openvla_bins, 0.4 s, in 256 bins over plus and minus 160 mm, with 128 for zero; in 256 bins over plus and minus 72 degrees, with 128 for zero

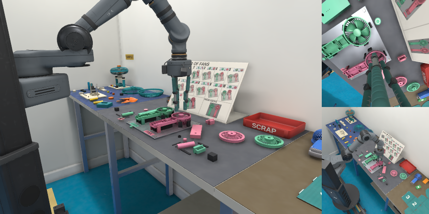R 82 -1 900, 4 96 26, 65 -22 72, 30. Base. Camera 319, -3 -96 -26

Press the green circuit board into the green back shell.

110 113 180 129 149 134 43 128 128 128
